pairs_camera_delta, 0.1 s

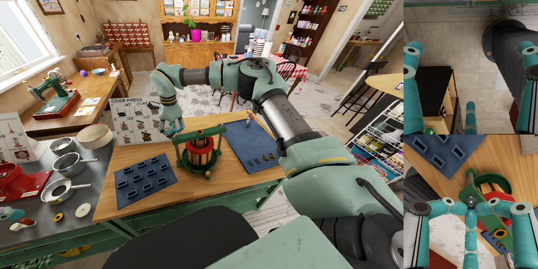R -125 -12 604, -2 73 68, 73 -45 50, 5, tips 0 -15 132, 12 8 132, -2 1 131. L -437 198 229, -2 73 68, 74 -45 50, 142, tips 0 82 147, 71 -41 147, -71 -41 147. Base. Head -22 43. Camera 673, 2 -73 -68

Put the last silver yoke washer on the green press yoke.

R: position x=+2 y=+1 z=-1 grip=-3 thumb thumb_x=+0 thumb_y=+2 thumb_z=-1 index index_x=-2 index_y=-3 index_z=-2 middle middle_x=+0 middle_y=+0 middle_z=+0 | L: position x=+0 y=+0 z=+0 | base forward=+0 left=+0 turn_left=+0.0
